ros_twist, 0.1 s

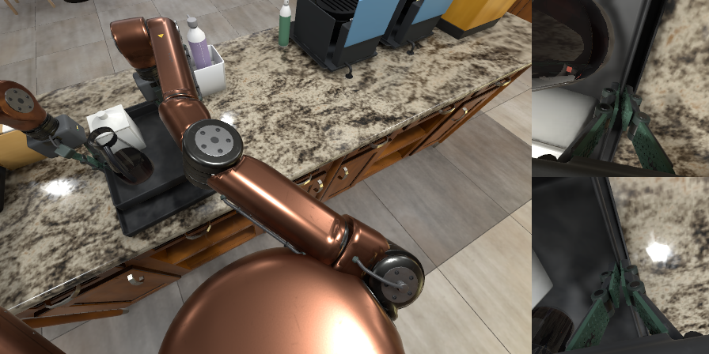R 757 -5 100, -1 -1 -100, 6 -100 1, 4. L 704 248 81, 1 -10 -100, -5 99 -10, 6. Camera 163 -29 644, 42 -23 -88, -47 -88 0

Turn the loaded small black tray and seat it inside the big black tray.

right_twist: {linear: {x: 0.000, y: 0.000, z: 0.000}, angular: {x: 0.00, y: 0.00, z: 0.00}}
right_gripper: {position: 0.000}
left_twist: {linear: {x: 0.000, y: 0.000, z: 0.000}, angular: {x: 0.00, y: 0.00, z: 0.00}}
left_gripper: {position: 0.000}
